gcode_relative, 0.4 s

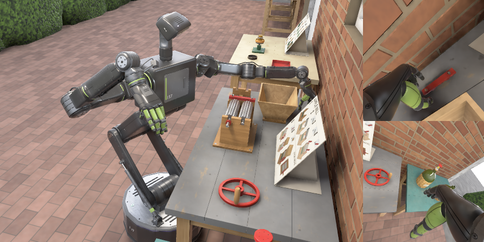R 403 -400 367, 0 0 -100, 100 0 0, 96, tips 15 -12 123, 21 106 124, 4 106 125, -13 107 122, -28 104 102. L 483 657 79, -17 -10 -98, -88 -42 20, 34, tips 15 -13 125, 16 -81 125, 6 -44 74, -10 -40 66, -21 -40 59. Base. Camera 1165 -1013 925, -62 61 -49, 69 72 2

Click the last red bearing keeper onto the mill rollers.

T2 G91 G1 X5.0 Y-7.1 Z-5.9 A0.0 B0.0 C1.0 S26.9
T2 M100 (thumb) 0.0 -6.1 0.0
T2 M100 (index) 0.0 5.2 0.0
